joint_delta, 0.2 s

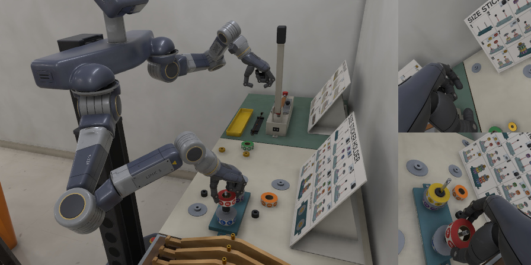R joints 67 57 -85 113 64 -69 -5, 436 -158 110, 0 0 -100, 70 71 0, 49, tips 15 13 125, 23 77 125, 6 78 125, -10 43 56, -22 42 51. L joints 62 87 -56 115 70 -100 49, 452 259 310, 0 0 -100, -99 -11 0, 23, tips 17 -20 107, 16 -74 108, 6 -44 74, -10 -40 66, -22 -39 60. Torso joints 589. Base. Camera 637 -874 697, -32 83 -45, 94 34 -5

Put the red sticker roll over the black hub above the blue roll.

R511486470490482524488485t501518498i499492499m500491498r500500500l500500500 L500500500500500500500501t500500500i500500500m500500500r500500500l500500500 B500500500
